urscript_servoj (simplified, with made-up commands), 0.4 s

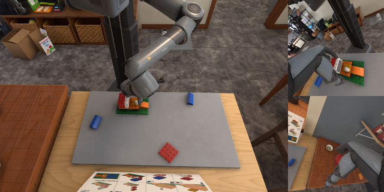R joints 97 40 -50 89 -112 102 -117, 526 43 475, 0 0 -100, 100 0 0, 96, tips 17 -13 122, 29 106 123, 6 107 125, -18 107 121. L joints 4 76 -10 104 112 -93 -97, 400 386 125, 0 -1 -100, 42 91 -1, 45, tips 17 -4 124, 27 -86 124, 6 -44 74, -13 -40 66. Torso joints 754. Base. Camera 768 633 743, -51 -27 -81, -45 89 -2
right: servoj([1.6960, 0.7026, -0.8744, 1.5618, -1.9592, 1.7849, -2.0426])
right: rq_move(0)
right: set_thumb([0.017, -0.013, 0.122])
right: set_index([0.029, 0.106, 0.123])
right: set_middle([0.006, 0.107, 0.125])
right: set_ring([-0.018, 0.107, 0.121])
left: servoj([0.0724, 1.3217, -0.1663, 1.8176, 1.9559, -1.6251, -1.6961])
left: rq_move(137)
left: set_thumb([0.017, -0.004, 0.124])
left: set_index([0.027, -0.086, 0.124])
left: set_middle([0.006, -0.044, 0.074])
left: set_ring([-0.013, -0.040, 0.066])
set_torso([0.754])
set_base([0.000, 0.000, 0.0000])

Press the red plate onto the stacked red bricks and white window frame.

right: servoj([1.6963, 0.7019, -0.8750, 1.5602, -1.9596, 1.7848, -2.0435])
left: servoj([0.0117, 1.2960, -0.0700, 1.6133, 1.9364, -1.4459, -1.4778])
left: rq_move(131)
left: set_thumb([0.017, -0.003, 0.122])
left: set_index([0.027, -0.089, 0.124])
left: set_middle([0.006, -0.044, 0.076])
left: set_ring([-0.013, -0.040, 0.067])
set_base([0.000, 0.000, 0.0001])
